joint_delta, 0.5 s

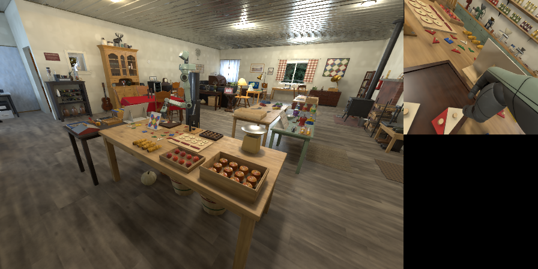R joints 46 -14 122 33 -90 -62, 378 -134 105, 0 -1 -100, 93 37 0, 10, tips 19 36 149, 21 77 150, 8 53 85, -13 48 79. Torso joints 758. Base. Camera 1854 1596 756, -76 -53 -38, -59 81 3

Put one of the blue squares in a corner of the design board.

R332577596363482842499t500500500i500500500m500500504r500500500 B500500500
